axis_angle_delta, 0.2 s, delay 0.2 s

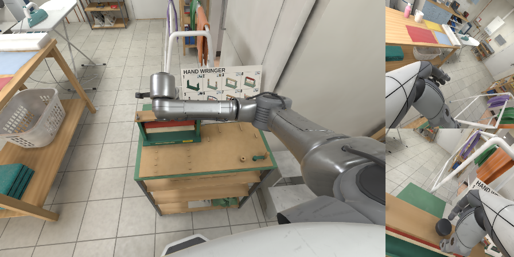R 667 -82 215, 0 0 -100, 94 -35 0, 28, tips 14 20 134, 17 82 135, 6 47 80, -11 44 71. L 591 239 644, 61 -69 -39, -58 -72 37, 104, tips 9 10 133, 25 -112 135, 6 -113 135, -11 -113 131. Base. Head -17 52. Camera 128 -21 754, 59 -18 -79, -29 -96 0

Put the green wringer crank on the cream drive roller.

right position: 0.2 0.8 2.5; gripper: 2.8; thumb: 0.0 0.0 0.0; index: 0.0 0.0 0.0; middle: 0.0 0.0 0.0; ring: 0.0 0.0 0.0
left position: 0.0 0.0 0.0; rotation: 0.65 -0.76 0.00 0.1
